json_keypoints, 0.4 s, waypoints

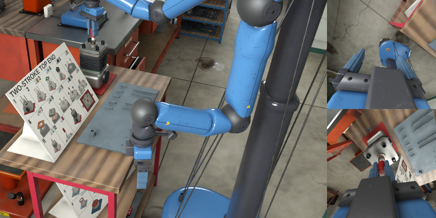R 635 -394 1062, 0 0 -100, -81 59 0, 19. L 347 347 967, 0 0 -100, 17 -99 0, 94. Base. Camera 309 1145 1775, -1 -81 -58, -100 -4 8
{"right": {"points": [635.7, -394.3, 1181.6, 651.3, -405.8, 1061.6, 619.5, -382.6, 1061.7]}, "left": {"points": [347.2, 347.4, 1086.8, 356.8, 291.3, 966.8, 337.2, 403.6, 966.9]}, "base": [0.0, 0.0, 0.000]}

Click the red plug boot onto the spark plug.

{"right": {"points": [635.8, -394.4, 1165.2, 643.7, -400.2, 1045.2, 627.4, -388.3, 1045.3]}, "left": {"points": [347.3, 347.5, 1086.5, 356.8, 291.4, 966.5, 337.3, 403.7, 966.6]}, "base": [0.0, 0.1, 0.000]}
